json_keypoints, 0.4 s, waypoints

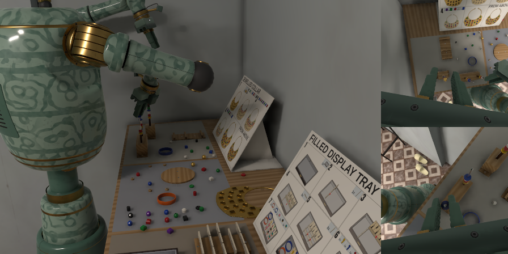R 347 5 176, -8 49 -87, 99 16 0, 16. L 557 124 408, 19 -34 -92, -86 -50 0, 26. Base. Camera -505 -1140 591, 67 67 -32, 70 -71 -4
{"right": {"points": [356.6, -54.5, 280.1, 329.5, 1.8, 176.1, 365.2, 7.5, 176.1]}, "left": {"points": [533.8, 164.6, 518.6, 537.0, 112.5, 408.1, 577.0, 135.9, 407.9]}, "base": [0.0, 0.0, 0.000]}

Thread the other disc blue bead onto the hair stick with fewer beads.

{"right": {"points": [355.9, -55.2, 243.5, 321.4, -0.1, 139.5, 371.9, 8.1, 139.6]}, "left": {"points": [533.8, 164.4, 518.6, 537.0, 112.4, 408.0, 577.0, 135.8, 407.9]}}
